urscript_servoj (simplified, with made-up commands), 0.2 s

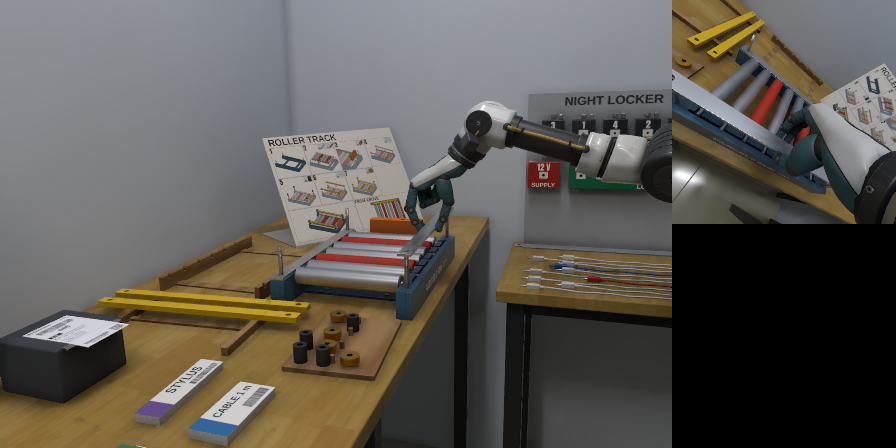R joints 22 33 84 35 -69 -5, 545 -446 119, 2 0 -100, 100 1 2, 18, tips 15 30 124, 24 63 125, 5 63 125, -10 42 56, -22 42 51. Torso joints 409. Base. Camera 293 636 380, 37 -90 -22, -93 -37 -4
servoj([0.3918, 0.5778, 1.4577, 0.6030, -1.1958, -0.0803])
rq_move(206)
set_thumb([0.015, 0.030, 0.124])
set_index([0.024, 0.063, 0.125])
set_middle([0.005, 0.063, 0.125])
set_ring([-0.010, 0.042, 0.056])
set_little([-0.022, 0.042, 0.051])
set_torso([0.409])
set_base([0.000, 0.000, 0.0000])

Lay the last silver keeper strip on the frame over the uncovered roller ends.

servoj([0.3885, 0.5754, 1.4433, 0.6081, -1.1790, -0.0879])
rq_move(245)
set_thumb([0.017, 0.053, 0.115])
set_index([0.021, 0.051, 0.121])
set_middle([0.005, 0.051, 0.120])
set_base([0.000, 0.000, -0.0001])
